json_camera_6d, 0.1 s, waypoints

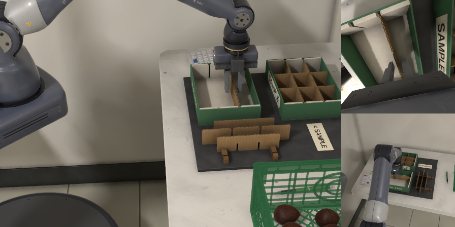R 172 -72 1559, 1 81 59, 100 -5 5, 24. Camera 1659, -2 -81 -59
{"arm": {"position": [0.172, -0.072, 1.559], "rotation": [-0.068, -0.589, 0.805, 0.998, -0.049, 0.048], "gripper": 0.024}}

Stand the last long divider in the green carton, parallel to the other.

{"arm": {"position": [0.172, -0.087, 1.548], "rotation": [-0.067, -0.592, 0.803, 0.998, -0.054, 0.043], "gripper": 0.026}}
